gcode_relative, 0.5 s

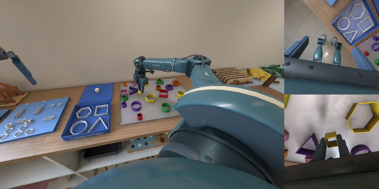R 480 -450 56, 0 -1 -100, -99 16 0, 27. L 511 57 323, 0 0 -100, 0 -100 0, 110. Base. Head -46 40. Camera 88 -61 479, 53 -55 -64, -72 -70 0

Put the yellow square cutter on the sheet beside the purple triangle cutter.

T1 G91 G1 X0.2 Y-0.2 Z-26.6 A0.0 B0.0 C0.0 S23.5
